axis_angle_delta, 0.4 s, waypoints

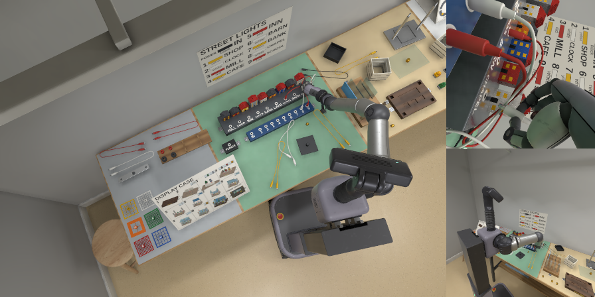R 679 -109 87, 81 -18 -56, 35 91 22, 1, tips 15 28 90, 16 46 92, 5 38 52, -8 37 46. Base. Camera -34 352 1687, 28 3 -96, -21 -97 -9

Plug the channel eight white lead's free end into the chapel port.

position: -0.1 -0.3 0.1; rotation: -0.75 0.66 -0.05 0.1; gripper: 0.0; thumb: 0.1 1.0 -0.4; index: 0.2 -0.9 -0.5; middle: 0.0 0.0 0.0; ring: 0.0 -0.1 0.1
base: 0.0 0.0 0.0
